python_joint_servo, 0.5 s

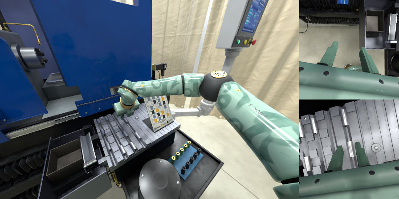R joints 122 22 -108 84 -118 72 -145, 686 -82 203, 46 10 -88, 21 -98 0, 28. L joints 126 82 -59 135 152 -133 104, 410 338 378, 50 0 -87, 0 -100 0, 50. Torso joints 168. Base. Head -23 29. Camera 232 -35 544, 81 -34 -48, -39 -92 0
right.servo_j([2.137, 0.380, -1.889, 1.472, -2.053, 1.256, -2.532])
right.gripper.move(0.028)
left.servo_j([2.191, 1.425, -1.027, 2.361, 2.648, -2.319, 1.808])
left.gripper.move(0.050)
torso.move(0.168)
base.move(0.000, 0.000, 0.000)
head.move(-0.399, 0.499)

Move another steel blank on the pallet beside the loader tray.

right.servo_j([2.101, 0.380, -1.901, 1.472, -2.075, 1.224, -2.511])
left.servo_j([2.192, 1.426, -1.027, 2.361, 2.649, -2.320, 1.809])
